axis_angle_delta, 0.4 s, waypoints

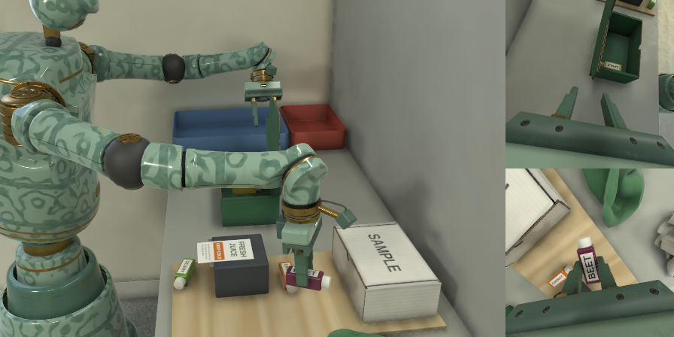R 616 -514 118, 6 -4 -100, -42 -91 1, 28. L 633 188 162, -1 -58 -82, -100 1 0, 44. Base. Camera 438 -1324 714, 9 90 -42, 99 -11 -1

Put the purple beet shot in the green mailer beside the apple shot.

right position: -3.1 10.6 2.3; rotation: 0.03 0.06 1.00 7.5; gripper: 2.5
left position: 0.0 0.0 0.0
base: 0.0 0.0 0.0
